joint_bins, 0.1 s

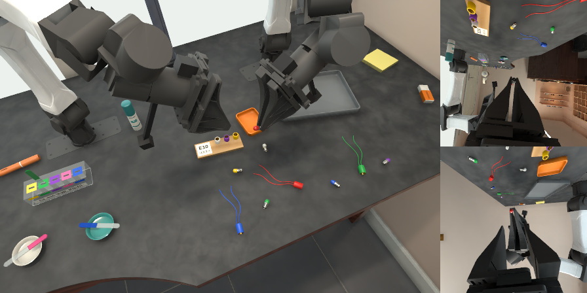R joints 35 -5 109 26 54 -35, 343 -6 196, 17 84 -51, -98 12 -13, 39. L joints 20 -2 111 36 41 -54, 362 78 152, 8 -84 -54, 100 5 8, 8. Camera 646 -129 574, -54 21 -82, 44 90 -6

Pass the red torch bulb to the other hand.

131 129 125 129 128 120 133 128 125 131 127 124 120 20
